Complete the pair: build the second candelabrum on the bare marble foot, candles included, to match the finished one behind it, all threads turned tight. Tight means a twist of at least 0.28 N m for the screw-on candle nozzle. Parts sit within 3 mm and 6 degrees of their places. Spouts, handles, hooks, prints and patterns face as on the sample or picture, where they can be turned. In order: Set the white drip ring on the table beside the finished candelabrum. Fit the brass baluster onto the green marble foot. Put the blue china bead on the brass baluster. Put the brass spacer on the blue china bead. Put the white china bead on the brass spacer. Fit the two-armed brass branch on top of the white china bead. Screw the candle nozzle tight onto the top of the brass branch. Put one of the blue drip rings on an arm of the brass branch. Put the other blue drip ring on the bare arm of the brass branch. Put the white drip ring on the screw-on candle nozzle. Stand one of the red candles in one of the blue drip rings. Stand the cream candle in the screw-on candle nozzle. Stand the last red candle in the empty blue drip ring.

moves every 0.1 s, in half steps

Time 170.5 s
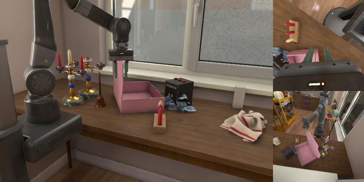C518 R483568512500600499403500478036e410456490

R593544478502500500500
R594546486
R593548492
R591548496
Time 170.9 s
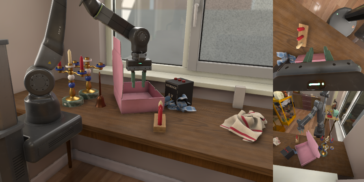C518 R506579508500600500403499477036e432462497

R591550500500498500500
R590548502
R582546505500500498500
R570540506
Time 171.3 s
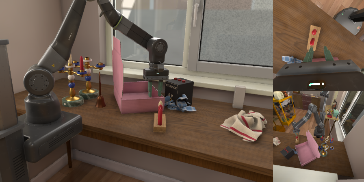C518 R525590509499600500403499477036e452471502

R550528505
R530516503
R512506501
hold
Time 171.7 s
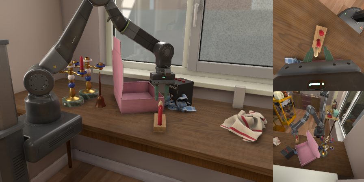C518 R531594509500600500403500477036e460477503

hold
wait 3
R496498502
hold
R496498500
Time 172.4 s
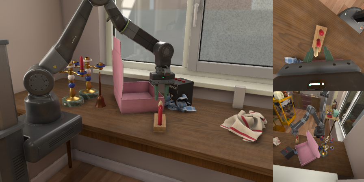C518 R531594510500600500403500477036e459476503

hold
hold
R496508500
R496522500
R498542500
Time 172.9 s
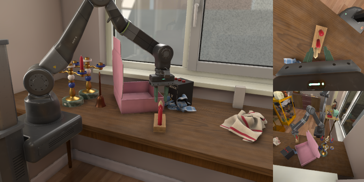C518 R531597510500600500403500477036e461477504

R498558500
R496558500
R496546500
R498532500
